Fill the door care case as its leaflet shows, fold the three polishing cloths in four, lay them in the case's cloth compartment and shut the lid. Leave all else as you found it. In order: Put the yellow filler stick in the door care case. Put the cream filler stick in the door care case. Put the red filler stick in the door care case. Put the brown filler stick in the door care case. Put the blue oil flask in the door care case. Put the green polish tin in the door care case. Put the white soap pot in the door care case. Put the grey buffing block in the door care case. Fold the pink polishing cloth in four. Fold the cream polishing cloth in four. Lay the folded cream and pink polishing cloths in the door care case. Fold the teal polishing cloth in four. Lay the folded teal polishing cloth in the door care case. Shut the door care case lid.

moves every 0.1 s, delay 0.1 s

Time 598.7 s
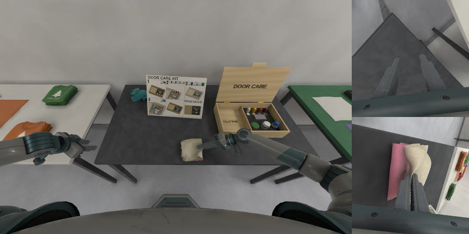C552 R535683331417556501444417500003e640614268 L384660325500591542418476553042e333558242 E500552

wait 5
R501499499500500500510
R501499499500500500506
hold
hold
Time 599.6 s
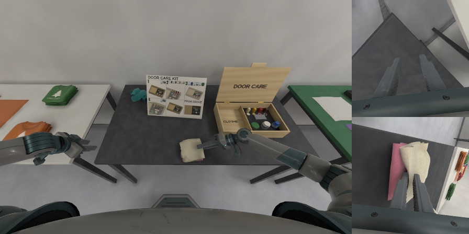C552 R535683331417556501444417500009e640615268 L384660325500591542418476553042e333558242 E500552

R500500499500500500508
hold
hold
R501499499
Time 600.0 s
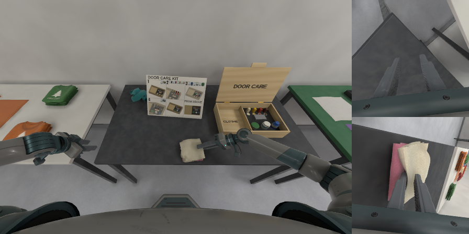C552 R535683331417556501444417500017e640615268 L384660325500591542418476553042e333558242 E500552

R504497499500500500504
R508494499
R514490499e508489499 L501499499
R520486499e511486498 L502499499
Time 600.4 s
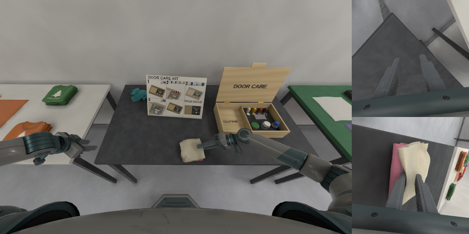C552 R536682331417556501444417500021e641614268 L384660325500591542418476553042e333558242 E500552

R524484499500499500503e513484496 L507500501499499500500
R525484499501499500500e514484494 L516502503497498500500
R523487498503498498500 L526504507495496499503
R519492497506496494500 L535506510493495499500
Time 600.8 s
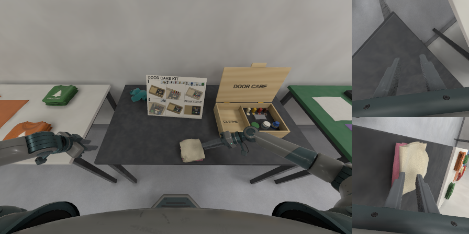C552 R543678331417556500444417499024e645609266 L386661325500591541418477552042e334560244 E500552

R515497495509494491505 L541507512492494499500
R513502494512492488500 L543508512492494499500
R512504493513492487500 L544508513492494499500
R511505494514491486500 L544508512491494499500
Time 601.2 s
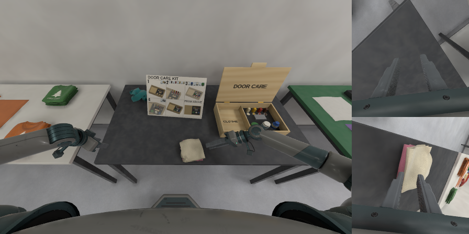C552 R549676330423563501437423489029e649603265 L399663329499594533414482548045e337575254 E500552

R511505493514491486504 L544508512491494499500
R511505494515491485500 L544508512491494499500
R510504494515491485500 L545508512492494499503
R510504494515491486500 L545507512492494499500
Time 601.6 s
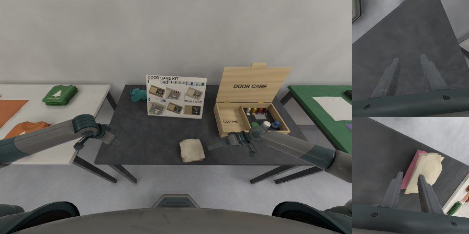C553 R552678328434575505427438470033e651599265 L414666333498597522411488544045e346590269 E500552

R511504494514491486505 L545508512492494499500e537528544
R511504494514491486500 L544507512491494499500
R511503495514491486500 L544507512491494499500
R510503495514491486500 L544507512491494498500
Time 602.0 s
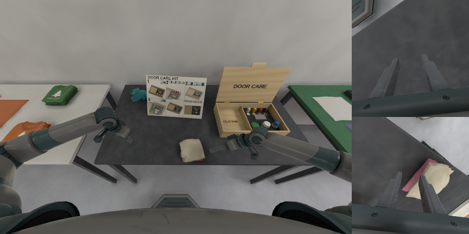C553 R556680326447584512423458453038e652597264 L429669338498599513408494538048e358600284 E500552

R508502496512493488500 L537506509493495499500
R505501497 L522503505
R502500498503498496503
hold
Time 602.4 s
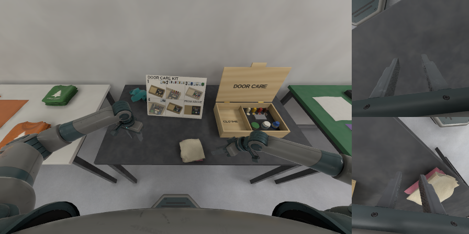C553 R559681325457588520423476441038e653597262 L441671341499600503406498533048e370607294 E500552

R499499499
L500500499
hold
hold
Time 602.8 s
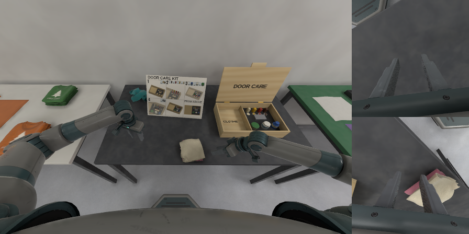C553 R559681325458589520423477440041e653597262 L442671342499600503405498533048e371607294 E500552

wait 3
L499499499
R498499499 L498500499
L497500499
hold
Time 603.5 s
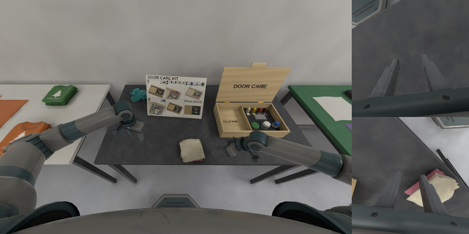C553 R559681325458589520423477440041e652597262 L442672342499600503405498533048e370607294 E500552

hold
hold
hold
R503501497505497496500 L515501501498499499503
R507502496510494491504 L530503502497497499500
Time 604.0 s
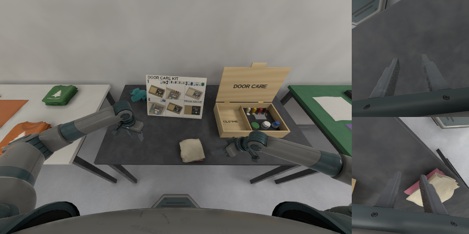C553 R559681325458589521423478440041e652597263 L441672342499600503405498532048e370607294 E500552

R509503495513492487500 L542503500497495499500
R508503494515492486503 L546503497499495500500
R502502491515492486500 L547502494500495500500
R494503486515491486503 L547502492500495500500
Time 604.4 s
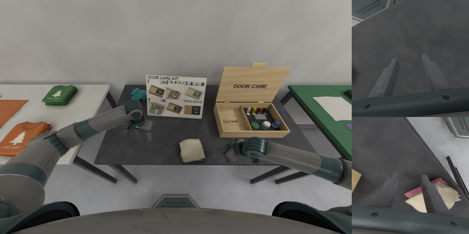C553 R561683323469590531427498432047e652599260 L455673342500600500404500528051e379611299 E500552

R487502482515491486500 L546501492500495500500
R483503480515491485500 L546501492500495500500
R482503479514492485500 L546501492500496500500
R481503479514492485505 L547502492500496500500
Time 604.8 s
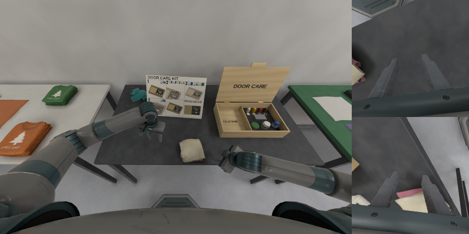C553 R557684317480588543437522426050e649606257 L471674339500600500402500522051e393617305 E500552

R480502478515491486500 L547502492500496500500e539506515
R480502478515491486503 L547502492501495499500e536498519
R480501478515491486500e474533488 L545501493501495499500e535496518
R480502478515492486503 L543501492
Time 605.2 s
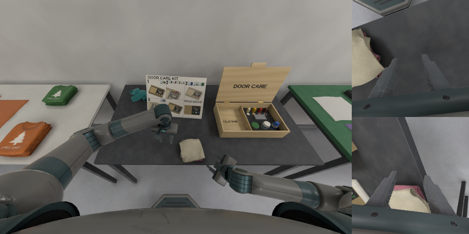C553 R551685310489582556450544425058e641618253 L487675337499600500401499517051e406620310 E500552

R480502478515492486500 L540500493500497500500
R479502478515491485500 L537500492
R479501478514491485500 L535500493
R479501478514491485505 L534500493
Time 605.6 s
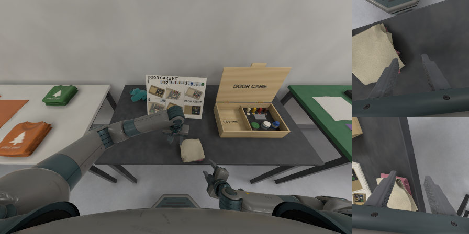C553 R544686303496573569467564430061e632629248 L501675335499600500401499514051e419620314 E500552

R479501478515491486500 L533500493e529496508
R479501477515491486503 L533500493e527490512
R479501477514492486500 L531499494e526490512
R479500479513492487500 L529500494e525494507
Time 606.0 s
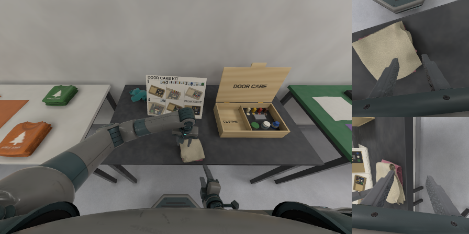C552 R538687296499560580486579440069e623637241 L513676333499600500401499514051e429620316 E500552

R483500483510494490500 L522499495
R489499489507496493500 L515499497
R494500494 L507499498
hold
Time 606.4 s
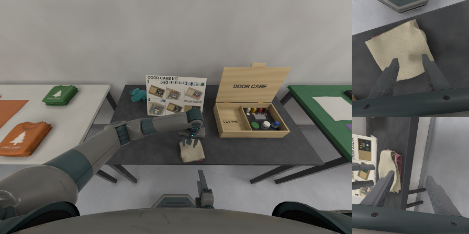C552 R533687291500551586499586449069e616642237 L520676332499600500401499513051e437619318 E500552

hold
hold
R499499499 L500502499500500499496
L500506499
L500512498500501499495
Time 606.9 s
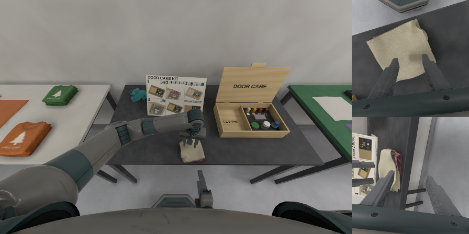C552 R532687291500550586500586450069e616642237 L521676332500600500401500514047e438619318 E500552

L500516498
L500518498
L500519498
L499518499
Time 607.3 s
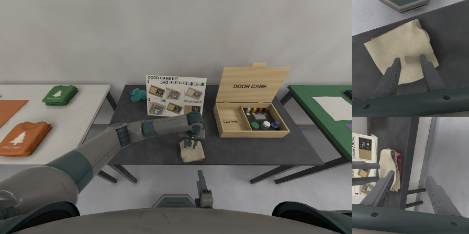C552 R532687291500551586500586449069e616642237 L521681331500600500401500514042e437621316 E500552

L499517499
L499514500500500500497
L499511499
hold
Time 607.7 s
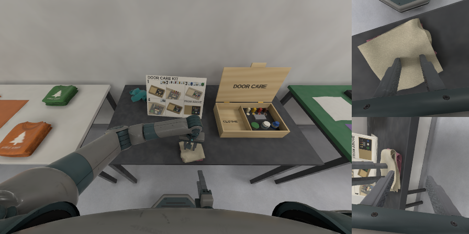C552 R532687291500551586500586449069e616642237 L521687331500600500401500514039e438623314 E500552

hold
hold
L499501499
hold
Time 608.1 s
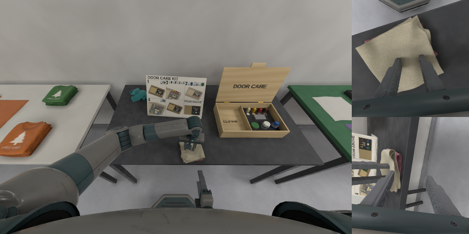C552 R532687291500551586500586449069e616642237 L521689331500600500401500514039e438623314 E500552

hold
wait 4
L499501499
hold
hold
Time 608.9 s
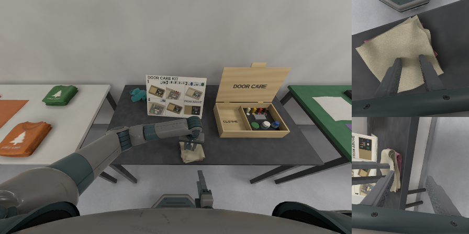C552 R532687291500551586500586449069e616642237 L521689332500600500401500515039e438623314 E500552

L499501498
hold
hold
L498501499500501499500
L498501499500504499500
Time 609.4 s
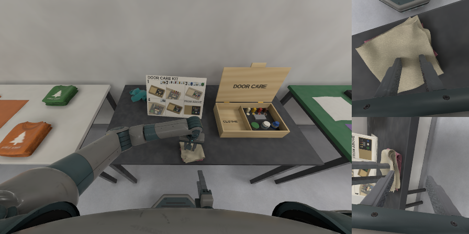C552 R532687291500551586500586449069e616642237 L521689331500600500401500515039e438623314 E500552

L498502498500508500500
L498501498500511500500
L499501498500514500500
L499501499500516500500
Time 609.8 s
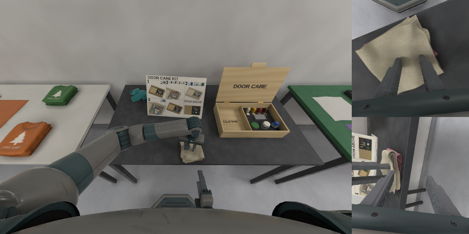C552 R532687291500551586500586449069e616642237 L521689331500600500403500524039e438623314 E500552

L499500500500517500500
L499500500500518500500
L499501499500518500500
L499501499500518500500
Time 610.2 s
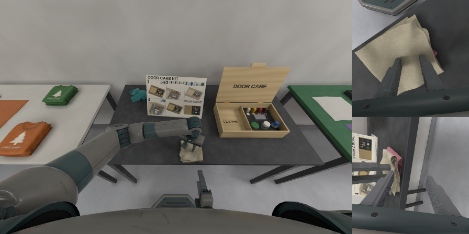C552 R532687291500551586500586449069e616642237 L521689331500600500409500542039e437621316 E500552

L499501499500518500500
L499501499500518499500
L499501499499515499500
L499501499
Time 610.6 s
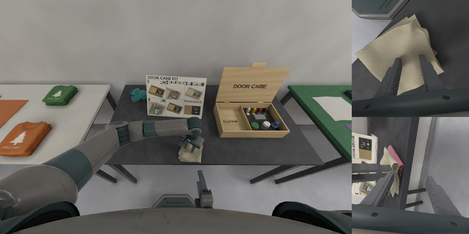C552 R532687291500550586500586450069e616642237 L521689331500600501420500560039e437619318 E500552

hold
hold
hold
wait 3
L499501499500504500500
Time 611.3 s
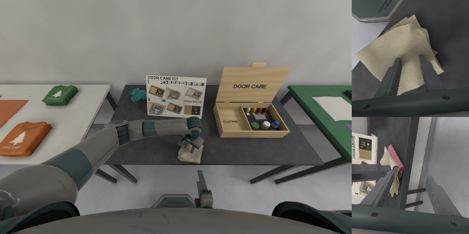C552 R532687291500551586500586449069e616642237 L521689331500600500423500564039e437618319 E500552

L499501499500509500500
L499501499500513500500
L499500499500515500500
L499501498500516500500
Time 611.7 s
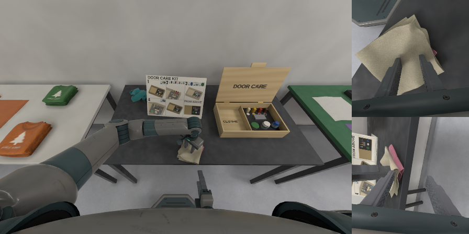C552 R532687291500551586500586449069e616642237 L521689331500600500430500572039e437617319 E500552

L499501498500516500500
L499501497500516500500
L498501497499516499500
L498501496499516499500
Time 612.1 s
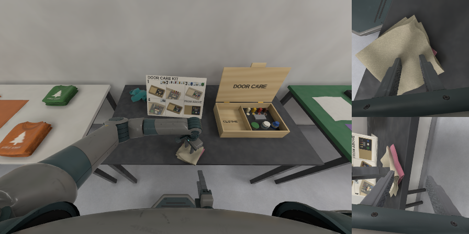C552 R532687291500550586500586450069e616642237 L521690331500600500445500583039e437615321 E500552

L498501496499516500500
L499500496500516500500
L499501496500516500500
L499501495500517500500
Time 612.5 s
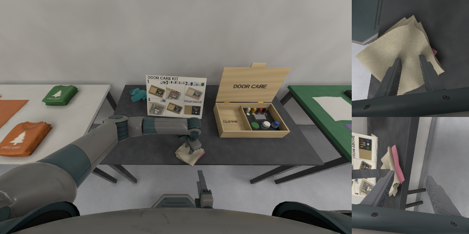C552 R532687291500551586500586449069e616642237 L521689330500600500461500592039e436613322 E500552

L498501494499517500500
L498501494499516500500
L498501494499516500500
L498501494500516500500
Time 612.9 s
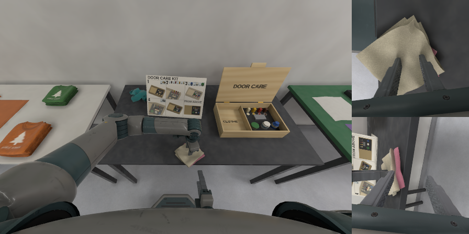C552 R532687291500551586500586449069e616642237 L520690329500600500479500598039e436612323 E500552

L498501493500516500500
L498501493499516500500
L498501493499516500500
L498501492499516500500
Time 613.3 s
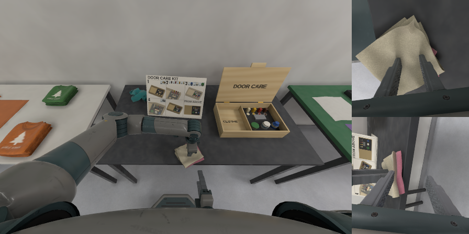C552 R532687291500551586500586449069e616642237 L520690327500600500498500600039e436610324 E500552

L499501492499516500500
L499501492499516500500
L498501491500517500500
L498501491500517500500
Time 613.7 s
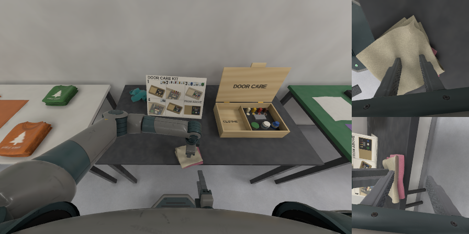C552 R532687291500551586500586449069e616642237 L520690325500600500516500599039e436609325 E500552

L498501490500516500500
L498501492499513501500
hold
hold
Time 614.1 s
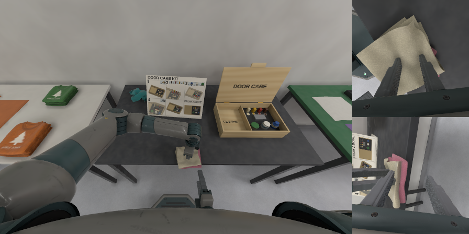C552 R532687291500551586500586449069e616642237 L520690323500600500533500594039e436607326 E500552

hold
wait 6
L499501497500501500500
L499501495500502500500
L499501493499503500500
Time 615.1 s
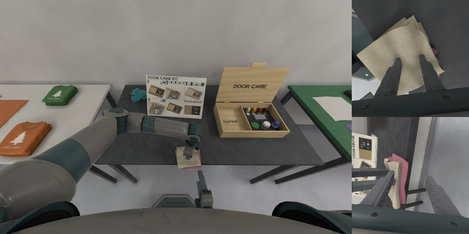C552 R532687291500551586500586449069e616642237 L520690322500600500535500594039e437607326 E500552

L498501493499503500500
L498501492499503500500
L498501492500503500500
L499501492500503500500
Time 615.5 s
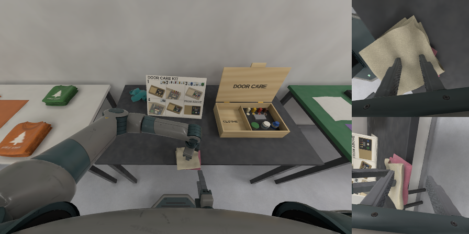C552 R532687291500551586500586449069e616642237 L520690320500600500538500593039e437607326 E500552

L499502493500503500500
hold
L499501496
hold
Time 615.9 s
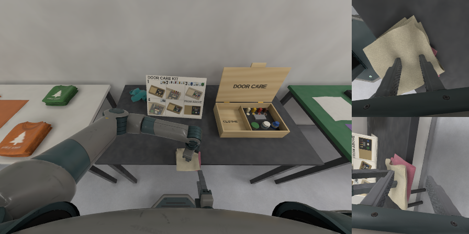C552 R532687291500551586500586449069e616642237 L520690319500600501540499591039e437607326 E500552

hold
hold
R494501500503500500503
R487504502506499500507e488508504
R477508505509499500500e476514504
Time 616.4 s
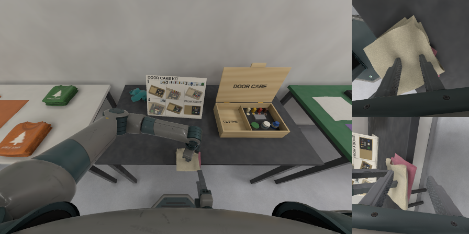C552 R531688291500549587500587451076e615643237 L520690319500600501541499591039e436607326 E500552

R471510509512500500500e468517505
R473509514510500500500
R481505517
R489502520
